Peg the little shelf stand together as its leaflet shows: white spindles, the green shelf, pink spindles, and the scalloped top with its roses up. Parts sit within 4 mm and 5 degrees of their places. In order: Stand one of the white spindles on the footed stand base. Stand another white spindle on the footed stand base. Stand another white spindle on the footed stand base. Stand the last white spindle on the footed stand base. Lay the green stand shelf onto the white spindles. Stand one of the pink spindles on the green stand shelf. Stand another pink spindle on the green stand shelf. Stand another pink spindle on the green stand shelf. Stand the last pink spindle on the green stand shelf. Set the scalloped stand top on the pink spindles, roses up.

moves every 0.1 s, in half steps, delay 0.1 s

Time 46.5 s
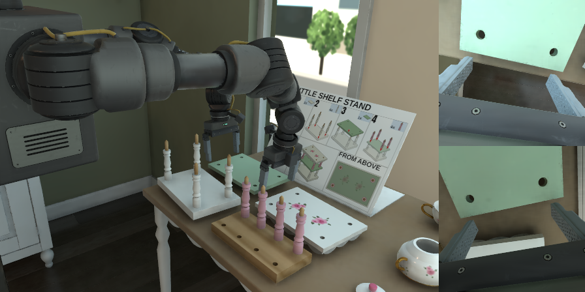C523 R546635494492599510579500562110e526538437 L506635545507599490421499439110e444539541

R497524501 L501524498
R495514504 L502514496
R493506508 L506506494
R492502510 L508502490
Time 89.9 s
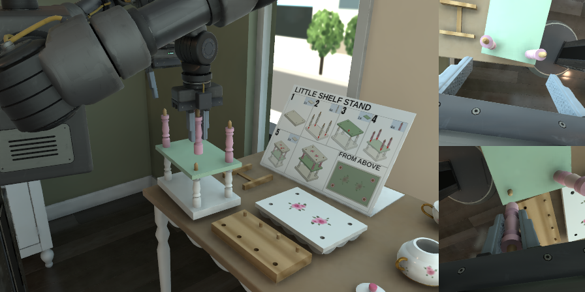C523 R490585460500600500588500547021e520494410 L470572515518594471416500446110e415503579

hold
R497510503
R494520507
R490530514
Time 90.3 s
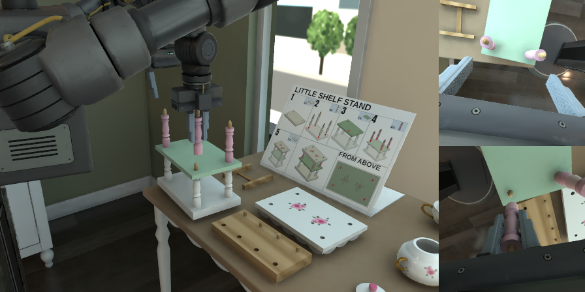C523 R490585460500600500588500547021e520494411 L470572515518594471416500446110e414503579

R490534516
R493532513
R497526503
R500524500
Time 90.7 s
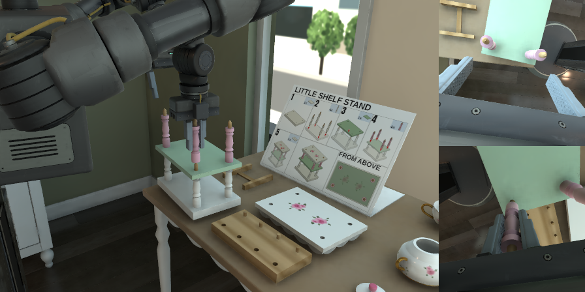C523 R488592463500600500588500547021e519499415 L470572515518594471416500446110e414503579

R500524498
R500526500
R500522500
R500514500
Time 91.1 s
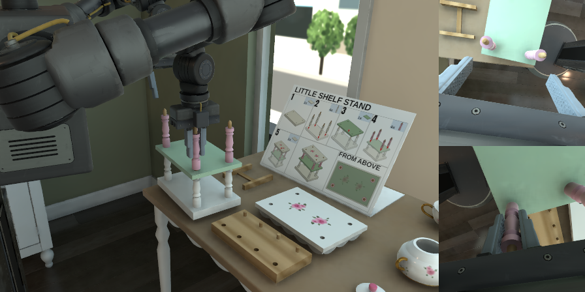C523 R489597463500600500588500547021e520503417 L470572515518594471416500446110e414503579

hold
hold
R500506500500500500517
hold
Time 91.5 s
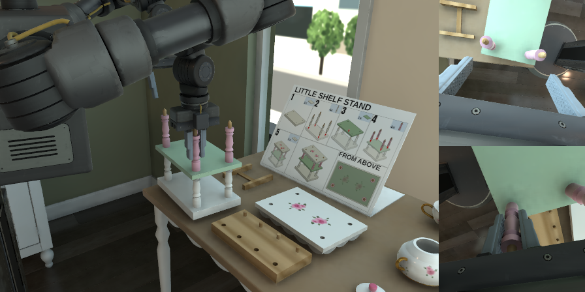C523 R489598463501600500588500547021e520504417 L470572515518594471416500446110e414503579

hold
hold
hold
hold
R499488498 L507502504
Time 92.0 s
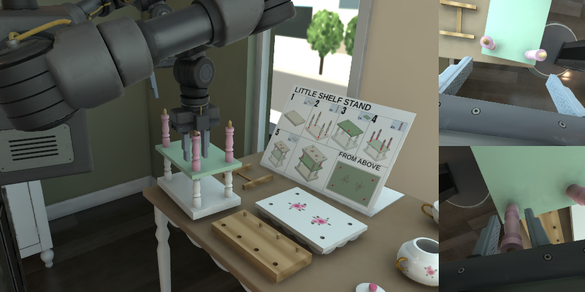C523 R489599463500600500588500547038e520505417 L470572515518594471416500446110e414503579

R500470500 L522506510
R500448500 L550516506502500500500
R502432499 L580528494
R517440488500500500540 L599540481503500503500e602504463
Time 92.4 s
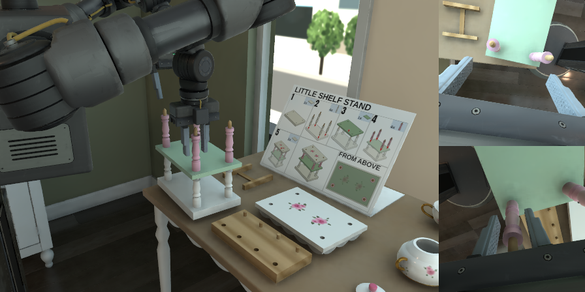C523 R488595463501600500588499547038e520501416 L473573516518594471416500446110e418504579

R546476472500500500540 L604544471505498503500
R572510456501500502540 L605546466507498504500
R589534447501498502540 L604548461509498504500
R595544447501496502540e542532422 L600552460509498504500
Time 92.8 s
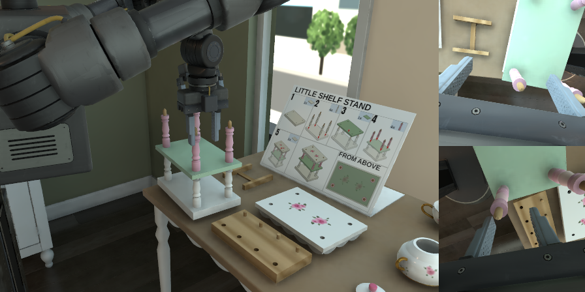C523 R496587458500600500588500547059e523496407 L495582511516595474416499446110e439505570

R595548447502496500537e534532426 L597554457509498504500
R595546449504496501500 L592556458509498504500
R594548451506496501500 L590558458511498505500
R596552451505496503500 L589562456511498505500
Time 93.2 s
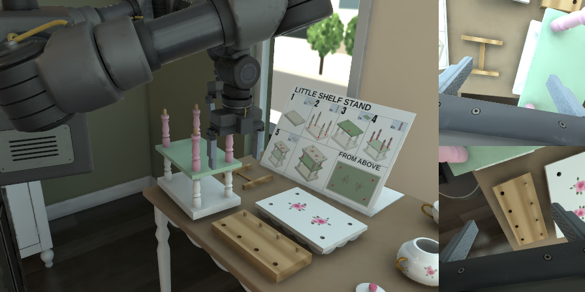C523 R515596447499600502587500550110e530503391 L514593503512597480417499445110e459510554

R598552454503496503500 L585566455509498504500
R599552458503496503500 L581572454508498502500
R598550462506496501500 L572578456508498502500
R597552466506496501500 L562586455508498502500
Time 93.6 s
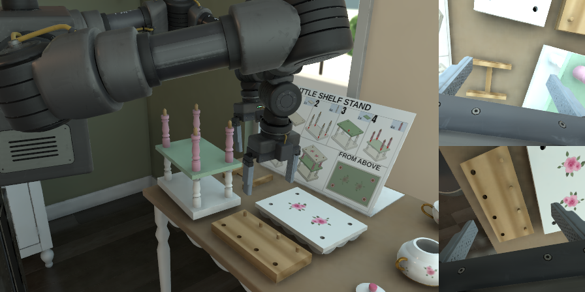C523 R532606439496600505585501552110e534512379 L529604495508599486417499444110e475518534

R598550468504494501500 L550592456
R602552469504496501500 L536586463504500501500
R605550476504496501500 L518568476
R603548484 L505540489
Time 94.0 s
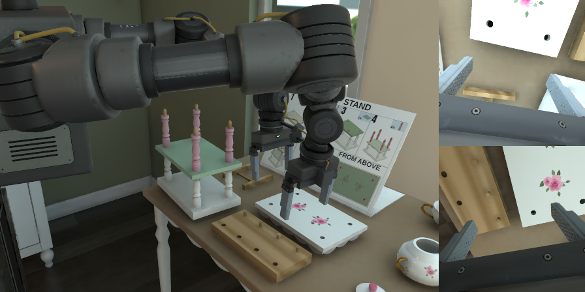C523 R555617430494599508583501555110e536520375 L541624485506599490418499443110e483531514

R603548490502498500500 L499520498
R589540497
R569528502 L500500500
R542516506
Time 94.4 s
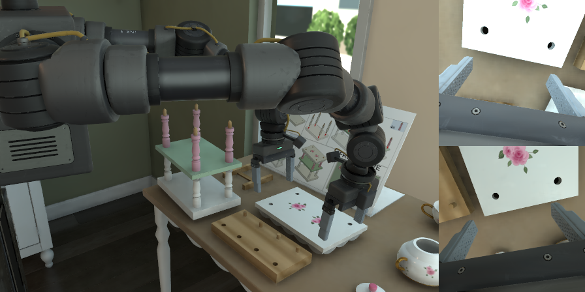C523 R575627427492599509583501556110e535530385 L542629484506599490418500443110e484536511

R517506504
R503500503500500498500
hold
R500498502
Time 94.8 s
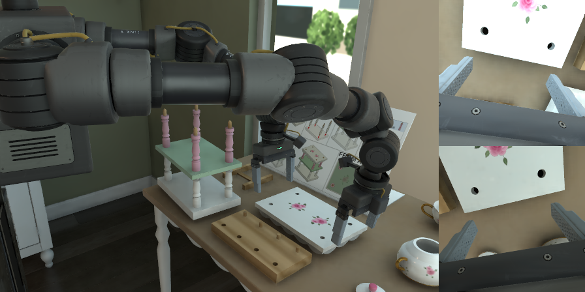C523 R581629428493599509583501556110e534534391 L542629484506599490418500443110e484535511

R500502500
R501508502500498500500 L498508500
R501516504 L498516500500498498500
R501524506500498500500 L496526499
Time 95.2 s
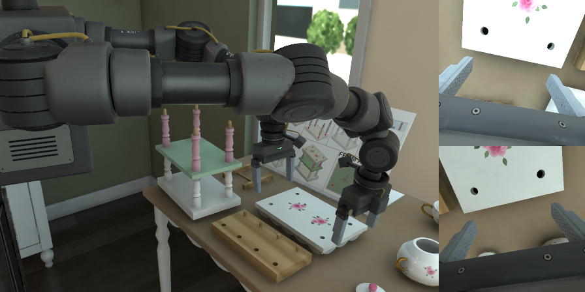C523 R581629428493599510582500557110e534535391 L542629484506599490418500443110e484536511

R501530504500498500500 L498528500500496500500
R501534502 L498534500
R500532502 L500532498
R498526501 L500526498
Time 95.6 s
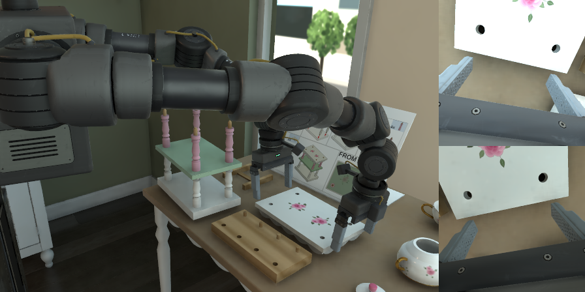C523 R581635429493599510581500558110e533540395 L542635483507599490419500442110e484540510

R500518502 L500518498
R497510505 L503510495
R492506508 L506504491
R491500510 L507500489
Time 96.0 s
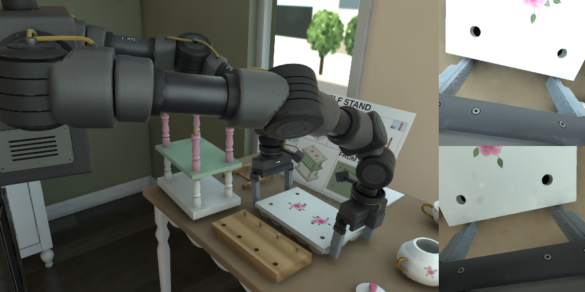C523 R581640429493599510581500558110e532543396 L542639483507599490419500441110e484543508

R494498509 L506500491
hold
R494500509502498500500
hold
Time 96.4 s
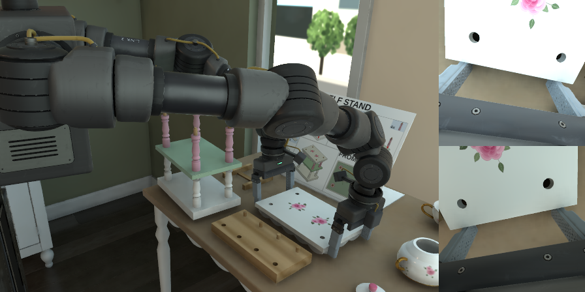C523 R580640430494599509582500558110e532543396 L543639482506599491418500442110e484544505

hold
hold
R494490509 L504492493
R494480509 L504480493
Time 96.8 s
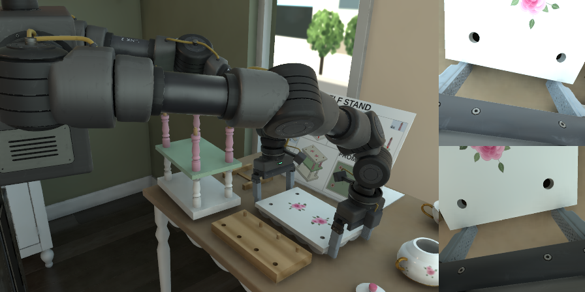C523 R580640430494599509582500558110e533543396 L543639482506599491418500442110e484544505

R493460513 L505458497
R489442518 L504440501
R490422526 L502422511
R484416533 L498414518
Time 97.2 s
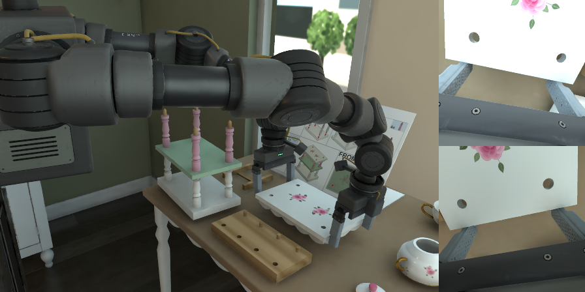C523 R580631431494599509582500558110e534537394 L543631483506599491418500442110e484539508

R482410539 L496408524
R478410542501500502500 L492408527
R475410543 L489408528496500499500
R471412544 L485410529
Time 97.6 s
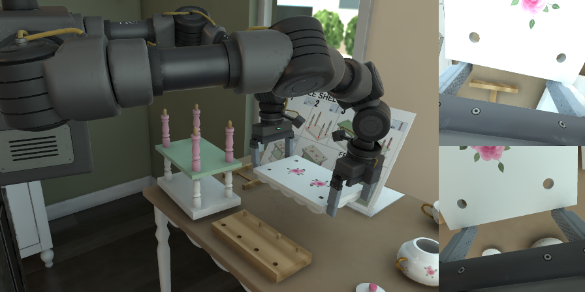C523 R578614437494599509582500557110e533525395 L541614489506599492418500443110e483526517

R466414545 L480412530
R463414544 L476412529499500498500
R458418545503500503500 L473414528
R454420545 L468418529
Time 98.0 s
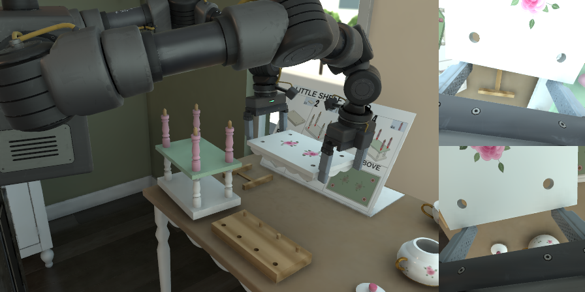C523 R573597444494599509582500557110e531513397 L536598497507599492418501443110e478514527

R448422545 L462420530496500499500
R442424544502500500500 L458424529
R434430542502500500500 L450428527
R429434540 L444434526498500500500e446440545
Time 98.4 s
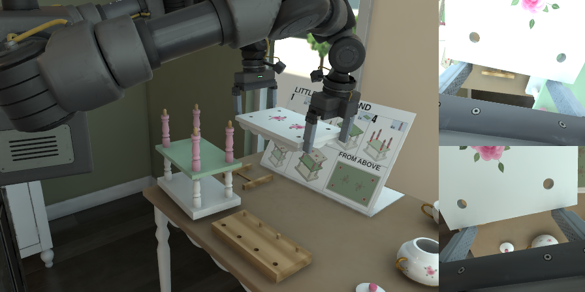C523 R564583451495599509583500556110e528503397 L528583504507599491417501444110e470503537

R421440539503500503500 L437440524498500500500e440436543
R417448536 L431446520e435446546
R412458532503500503500e483458492 L426456515496500499500
R408464531 L423464514
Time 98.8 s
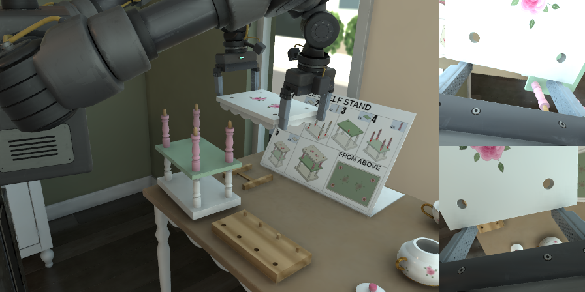C523 R550572457495599509584500555110e526494396 L514572510506599492417501445110e459492546

R403472528 L417472511496500499500
R400482523503500503500 L416480507496500499500
R399492519 L413490502
R400498515 L414496498496500499500
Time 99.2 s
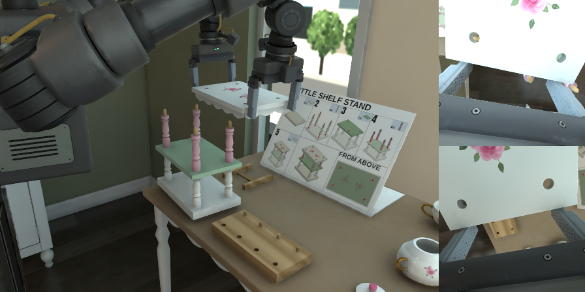C523 R534568460495599509584500554110e523488394 L499568514506599491416501446110e446488557

R400504513 L413504495
R403508512503500503500 L417508494
R416510508 L430510491e457502525
R432510508 L445510489
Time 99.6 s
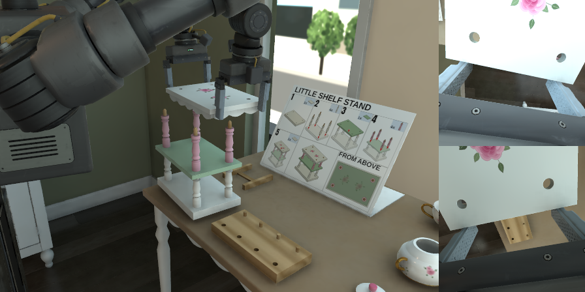C523 R516569461495599509584500554110e523488394 L481569516507599491416501446110e434489565

R447510508 L460508488
R457508506 L470506489
R471504508 L484502490496500499500
L496500491
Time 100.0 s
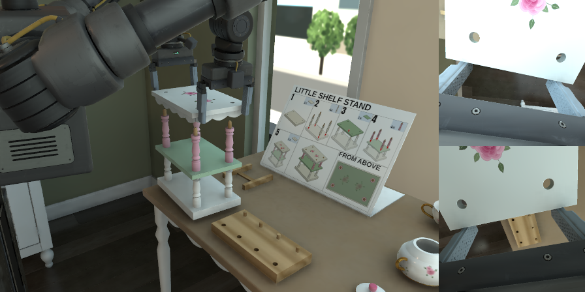C523 R505572461494599509584500554110e523489396 L470572515506599491416501446110e429490569

R489498510
R492498508
hold
R492500508 L504500491
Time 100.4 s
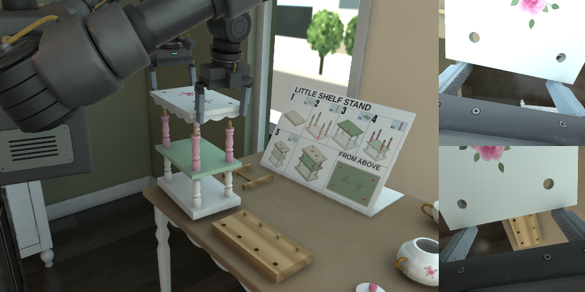C523 R505572461494599509584500554110e523490396 L470572515506599491416500446110e428490569

R491506510 L504506491
R491516510 L504516493
R491528510 L504528493
R491532510 L506532493
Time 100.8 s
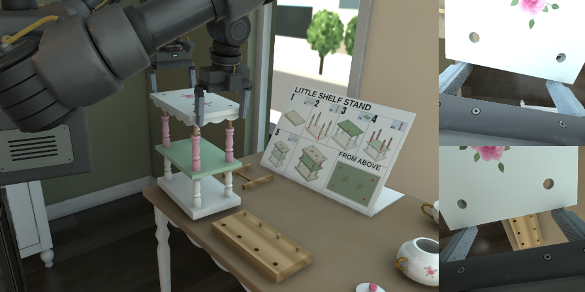C523 R504574461494599509584500554110e524491397 L470574516506599491416500446110e429491569

R492526508 L506526491
R494518509 L506518491
R492514508 L504514491
R492514508 L504512491
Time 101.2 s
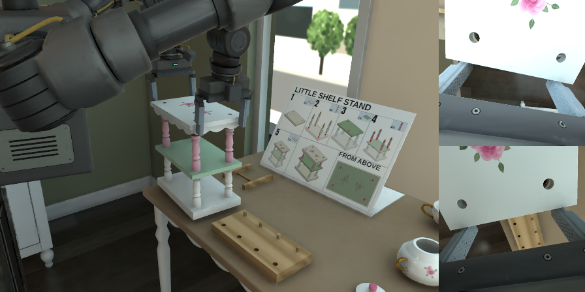C523 R504580461494599509584500554110e525495398 L470580516506599491416500446110e431495570

R494512509 L504512491
R493512511 L506510491
R493510511 L506510491
R494506509 L506506491
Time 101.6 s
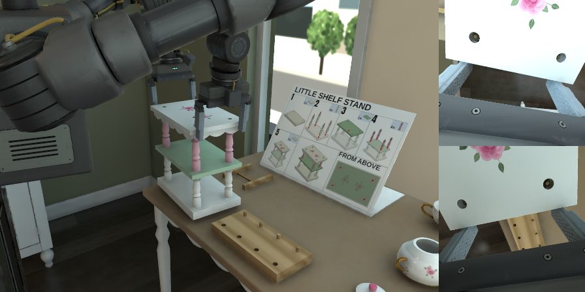C523 R504583461494599508584501554110e526497399 L470582516506599491416500446110e432497570

R492502508
hold
hold
hold
R493502511 L506502491
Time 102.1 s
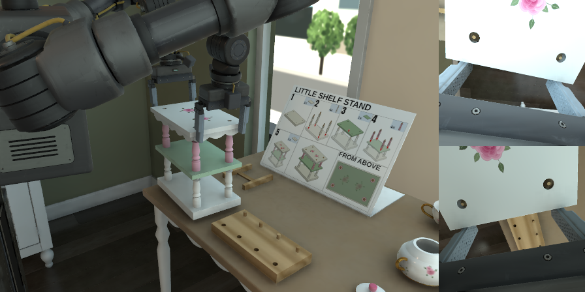C523 R504584461494599509584500554110e526498399 L470583516506599491416500446110e433498571

R493506511 L506508491
R493510511 L504510491
R493508511e499502504 L504508491
R492504508 L506504491
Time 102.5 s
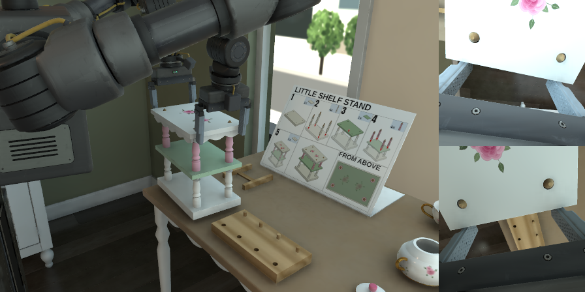C523 R504585461494599509584500554110e526499399 L470585516506599491416500446110e433499571

R492500508
hold
hold
R495500505 L503500497
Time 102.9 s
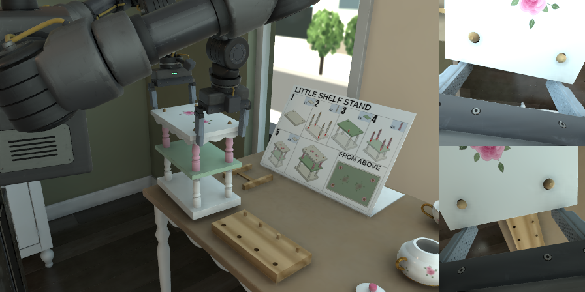C523 R504586461495599509584500554110e526498399 L470585516506599491416500446110e433500571

R498498500 L498498501
R501494494 L494494507
R504484491 L494484509
R504462491 L496462507500500500500e478472499
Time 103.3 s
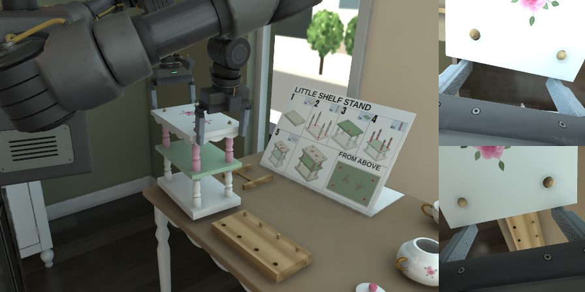C523 R505585461494599510584500554110e526498398 L469585516507599490416500446110e432500572

R504440493 L495442505e472458495
R513424480 L488426518e452456501
R523422462 L475422535e430462510
R536430443 L465428553e407460511
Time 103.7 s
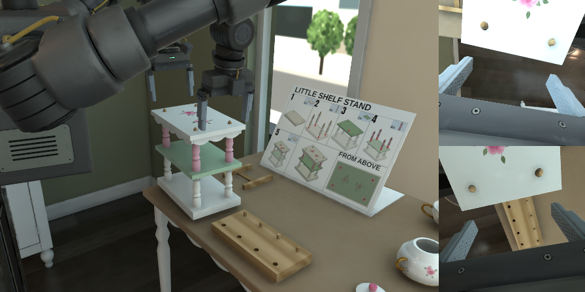C523 R507573458493599510584500554110e525491393 L467573519507599490416500446110e425493572

R540446438 L461444560e405466508
R536466445 L467466552e422476506
R528482461e493480459 L477482538e450490504
R515496481 L487496520e477498503
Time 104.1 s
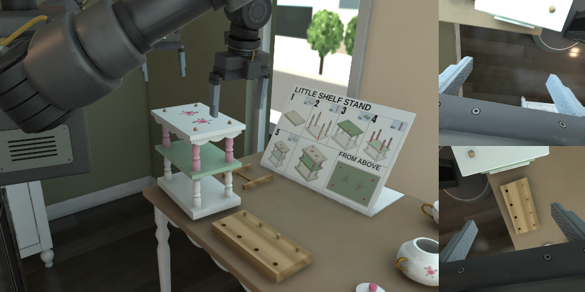C523 R514563446493599511584500554110e524485379 L460563530507599490416500446110e407487574

L496500509
hold
hold
hold
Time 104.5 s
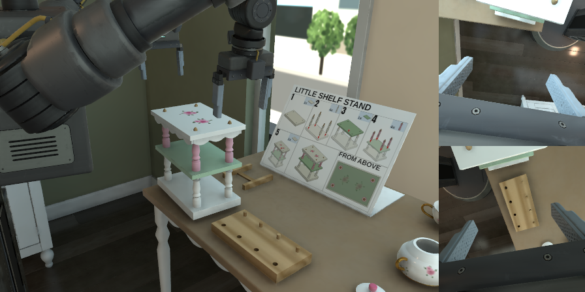C523 R515563445493599510584500554110e523483376 L459563532507599490416500446110e404487575

hold
hold
hold
hold
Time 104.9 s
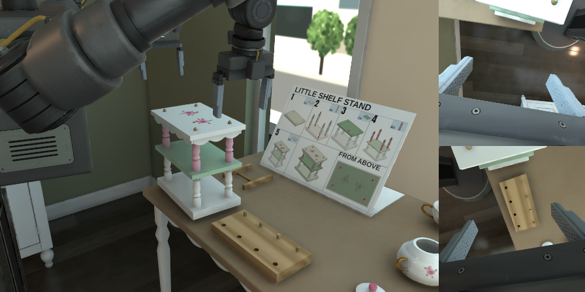C523 R515563445493599510584500554110e523483376 L459563532507599490416500446110e404487574

hold
hold
hold
hold
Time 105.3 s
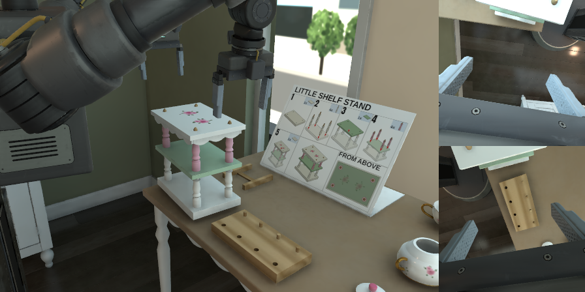C523 R515563445493599510584500554110e523483376 L459563532507599490416500446110e404487574

done
